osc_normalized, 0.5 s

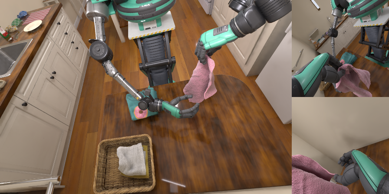R 531 132 988, -31 95 -1, 95 31 1, 35, tips 15 22 124, 21 71 125, 4 72 125, -13 73 122, -28 74 110. L 446 189 1157, -4 -10 -99, 35 93 -11, 0, tips 21 -44 122, 22 -59 127, 4 -52 125, -13 -48 122, -27 -50 109. Base. Camera 853 16 1556, -56 -13 -82, 7 98 -20

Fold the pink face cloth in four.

[-0.075, 0.058, 0.010, -0.005, -0.011, 0.013, 0.29, 0.000, 0.000, 0.000, 0.000, 0.000, 0.000, 0.000, 0.000, 0.000, 0.000, 0.000, 0.000, 0.000, 0.000, 0.000, 0.000, 0.000, 0.000, 0.000, 0.000, 0.000, 1.00, 0.000, 0.000, 0.000, 0.000, 0.000, 0.000, 0.000, 0.000, 0.000, 0.000, 0.000, 0.000, 0.000, 0.000, 0.000, 0.000, 0.000, 0.000]
